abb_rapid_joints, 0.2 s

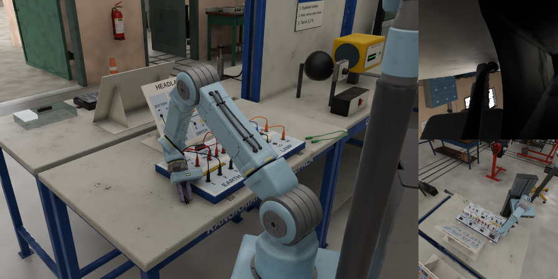R joints 32 50 -8 100 -9 90 -22, 403 -208 -16, -40 58 -71, -82 -57 0, 15. Torso joints 515. Base. Camera 55 708 666, 25 -87 -43, -96 -28 0
MoveAbsJ [31.9,49.8,-7.7,100.5,-8.9,89.9,-22.3], vmax, fine, tool0;
g_MoveTo 15.4;
Set_torso [515.2];
Set_base [0.0,0.0,0.0];

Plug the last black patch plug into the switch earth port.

MoveAbsJ [32.0,49.8,-7.5,100.5,-8.6,89.7,-22.4], vmax, fine, tool0;
g_MoveTo 0.4;
Set_base [0.1,0.1,0.0];
